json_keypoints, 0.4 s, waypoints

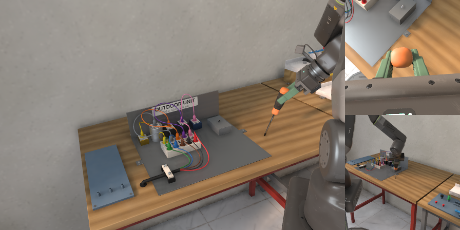R 228 -386 942, 68 3 -73, 4 -100 0, 32. Base. Camera 168 496 1333, 43 -78 -46, -89 -44 -10
{"arm": {"points": [146.2, -389.6, 1030.3, 226.8, -360.3, 942.4, 228.9, -412.1, 942.4]}, "base": [0.0, 0.0, 0.000]}

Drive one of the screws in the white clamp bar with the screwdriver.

{"arm": {"points": [187.2, -388.3, 1054.5, 226.8, -361.9, 941.6, 228.9, -411.0, 941.5]}, "base": [0.1, 0.0, 0.000]}
